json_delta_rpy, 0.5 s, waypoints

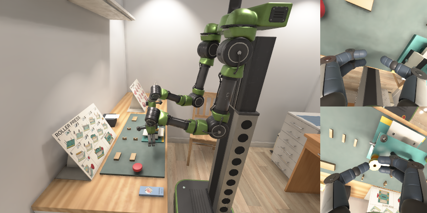R 474 -130 985, 1 0 -100, -46 89 0, 16, tips 0 -16 129, 12 17 131, -12 17 131. L 452 141 933, 0 0 -100, 23 -97 0, 28, tips 0 23 129, 12 -22 130, -12 -23 131. Base. Camera 377 961 1510, 3 -93 -37, -100 -4 3

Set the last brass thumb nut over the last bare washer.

{"right": {"position": {"x": -39.2, "y": 12.2, "z": -0.9}, "rotation": {"roll": 0.0, "pitch": 0.6, "yaw": 7.7}, "grip": 0.02, "thumb": {"thumb_x": 0.0, "thumb_y": 4.2, "thumb_z": -2.1}, "index": {"index_x": 0.0, "index_y": -4.3, "index_z": -2.0}, "middle": {"middle_x": 0.0, "middle_y": -4.4, "middle_z": -1.9}}, "left": {"position": {"x": 0.0, "y": -0.1, "z": 0.1}, "thumb": {"thumb_x": 0.0, "thumb_y": -0.8, "thumb_z": 0.9}, "index": {"index_x": 0.0, "index_y": -0.5, "index_z": 0.0}, "middle": {"middle_x": 0.0, "middle_y": 0.7, "middle_z": 0.0}}, "base": {"forward": 0.2, "left": -0.1, "turn_left": 0.0}}
